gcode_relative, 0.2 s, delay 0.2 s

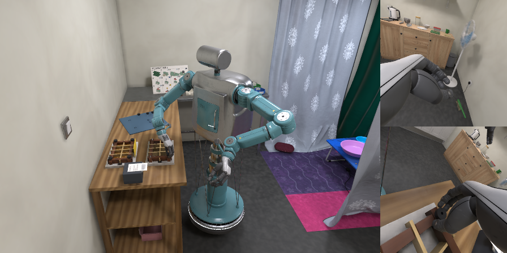R 387 -90 65, 0 -1 -100, 16 99 -1, 30, tips 15 24 125, 24 69 125, 6 70 125. L 505 423 222, 78 -25 -57, -31 -95 0, 13, tips 15 -33 124, 21 -61 125, 4 -61 125. Base. Camera 1194 1092 1020, -57 -68 -47, -76 65 -1

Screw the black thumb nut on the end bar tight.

T1 G91 G1 X0.5 Y0.6 Z0.9 A0.0 B-0.1 C17.9 S31.1
T2 G91 G1 X0.0 Y0.0 Z0.0 A0.0 B0.0 C0.0 S12.9
